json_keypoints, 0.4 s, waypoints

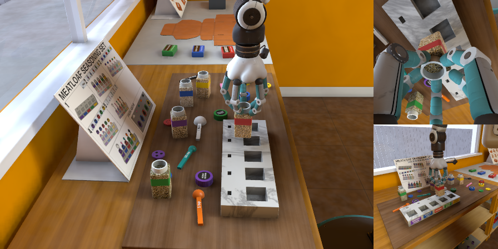R 505 -28 167, 1 -1 -100, 5 100 -1, 36, tips 0 -26 145, 21 -5 144, 17 25 147, -12 19 145, -26 -9 147. Base. Camera 671 837 660, -1 -85 -53, -100 4 -4
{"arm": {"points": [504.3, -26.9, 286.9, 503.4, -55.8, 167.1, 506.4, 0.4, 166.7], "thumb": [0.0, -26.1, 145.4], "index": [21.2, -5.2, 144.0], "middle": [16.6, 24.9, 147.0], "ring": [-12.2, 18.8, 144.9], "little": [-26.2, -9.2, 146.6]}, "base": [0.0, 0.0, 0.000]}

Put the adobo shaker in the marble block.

{"arm": {"points": [487.7, 39.6, 274.4, 487.3, 18.7, 154.4, 488.2, 60.6, 154.4], "thumb": [0.0, -4.7, 133.8], "index": [-4.3, 0.2, 128.3], "middle": [-3.3, -5.2, 125.0], "ring": [3.6, -4.2, 127.0], "little": [5.9, 2.7, 125.6]}}
